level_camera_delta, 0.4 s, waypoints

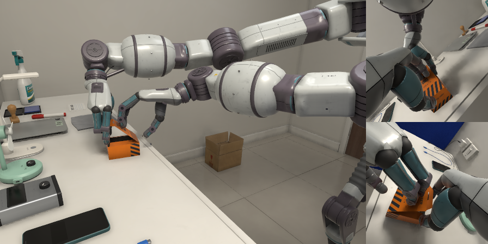R -231 307 715, 3 100 1, 17 1 -99, 22, tips 21 28 153, 22 88 155, 9 54 92. L -145 292 743, -48 86 -17, 86 50 10, 58, tips 21 -18 153, 30 -97 154, 6 -97 154. Camera 374, 0 35 94, 100 -1 0

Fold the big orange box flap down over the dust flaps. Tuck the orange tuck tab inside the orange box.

R481498516501525501513t500491501i499509500m500500500 L488513496500500500500t500500500i500500500
